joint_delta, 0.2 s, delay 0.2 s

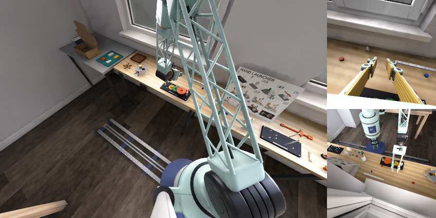R joints -21 55 116 -126 50 -10, 909 114 109, 73 -38 -57, -45 -89 1, 36. Torso joints 149. Base. Camera 49 213 804, 54 3 -84, 5 -100 0

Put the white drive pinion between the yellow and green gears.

R525537380486443433500 B500500500
